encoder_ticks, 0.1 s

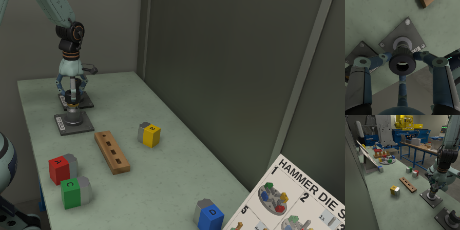R joints -35 9 129 -8 35 -166, 278 204 134, 0 0 -100, -88 -47 1, 52, tips 0 -35 146, 30 17 146, -28 16 146. Torso joints 274. Base. Camera 178 -982 728, 36 80 -49, 93 -35 11
1646,2155,3520,1956,2449,154,52,0,-35,146,30,17,146,-28,16,146,274,0,0,2048

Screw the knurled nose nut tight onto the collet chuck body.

1647,2162,3523,1954,2440,156,37,0,-22,143,15,5,140,-17,9,142,274,0,0,2048
